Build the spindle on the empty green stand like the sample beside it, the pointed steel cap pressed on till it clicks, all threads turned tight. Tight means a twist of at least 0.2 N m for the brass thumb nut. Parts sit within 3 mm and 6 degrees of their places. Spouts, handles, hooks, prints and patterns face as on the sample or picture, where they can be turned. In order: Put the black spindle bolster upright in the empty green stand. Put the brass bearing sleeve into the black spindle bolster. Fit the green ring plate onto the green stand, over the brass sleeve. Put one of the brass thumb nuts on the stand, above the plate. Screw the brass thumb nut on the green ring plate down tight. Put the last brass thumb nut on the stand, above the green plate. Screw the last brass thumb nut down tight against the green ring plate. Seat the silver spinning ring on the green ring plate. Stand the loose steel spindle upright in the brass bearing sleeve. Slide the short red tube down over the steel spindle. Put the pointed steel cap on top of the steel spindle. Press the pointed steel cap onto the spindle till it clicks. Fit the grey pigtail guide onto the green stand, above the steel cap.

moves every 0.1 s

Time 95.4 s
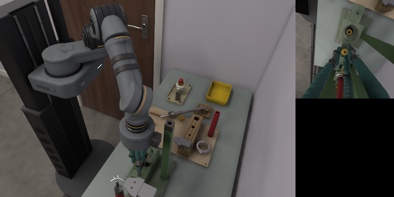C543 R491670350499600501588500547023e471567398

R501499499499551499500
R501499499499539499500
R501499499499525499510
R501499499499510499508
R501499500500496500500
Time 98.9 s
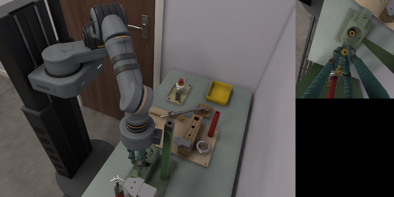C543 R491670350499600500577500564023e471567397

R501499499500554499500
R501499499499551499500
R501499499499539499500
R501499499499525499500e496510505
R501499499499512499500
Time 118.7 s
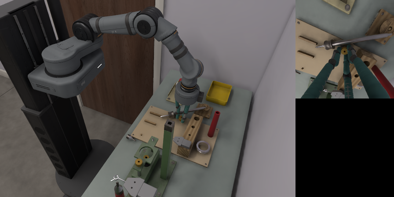C543 R539699428498600506575498566023e499586441

R500493500
R498487498
R496481495500499500500
R491474488500498500500
R487470481500497501500
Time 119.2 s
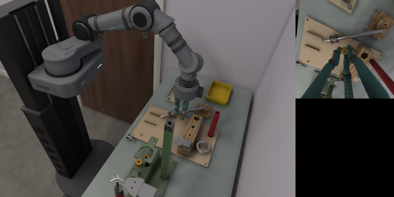C543 R536689424498600505574498568023e496580441

R482469474500495501500
R477470469500495501500
R475471465500495500500e480481484
R474474463500495500500
R473476463500495501500
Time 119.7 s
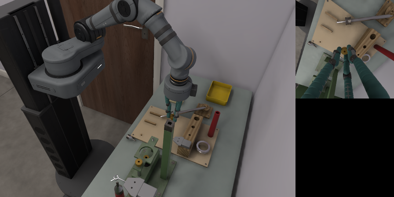C543 R524673406498600505567497574023e486568433

R473478462500494501500
R472480460500494501500
R471482461500495501500
R473487462499495501500
R476492464499495500500
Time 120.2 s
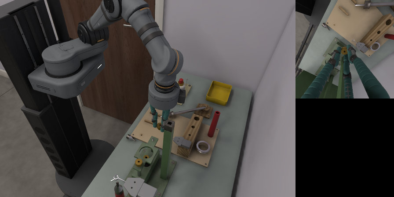C543 R509664384497600504558498581023e478561421

R480498471500496500500
R484501478500497500500
R491502488
hold
R500500500
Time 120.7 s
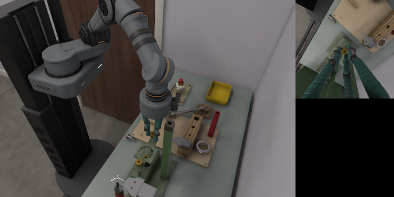C543 R504664376497600504555498583023e475560415

hold
hold
R501502500
R501504500500500501500
R501505500
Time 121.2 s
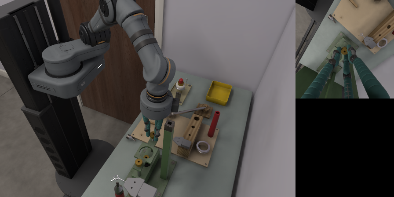C543 R504665376496600504555498583023e476561415

R500506500
R500506501501500500500e501506500
R500506500
R500505500
R500505500
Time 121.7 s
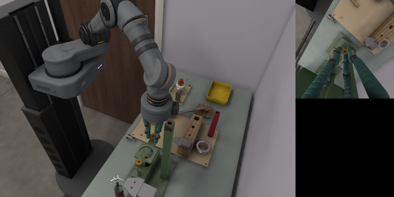C543 R504668376496600505555498583023e477564414

hold
hold
R500501500497500499500
R500501500494502497500
R500500500496511498500
